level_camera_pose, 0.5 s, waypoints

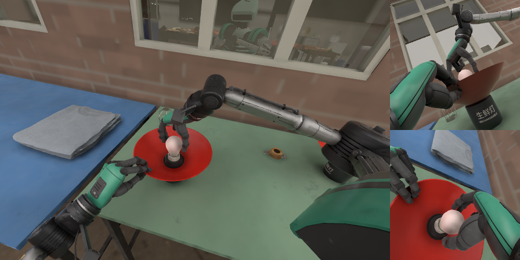R -36 332 373, 3 100 -1, -82 3 58, 63, tips 15 7 125, 24 85 126, 7 85 126, -10 41 59, -22 41 53. L -109 372 291, 60 38 70, -18 92 -35, 0, tips 15 -42 123, 24 -51 125, 6 -54 124, -10 -43 56, -22 -42 51. Base. Head -32 28. Camera 488, 5 59 80, 100 -9 0
R491583343503600499418503558063t500500500i500500500m500500500r500500500l500500500 L473593323560538570482592465000t500500500i500500500m500500500r500500500l500500500 B500500500 E500500

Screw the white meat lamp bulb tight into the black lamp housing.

R491583344501600500411501454066t501499500i500503500m500503500r500499506l500499505 L473593323560537570483592466000t508464478i492526485m498523484
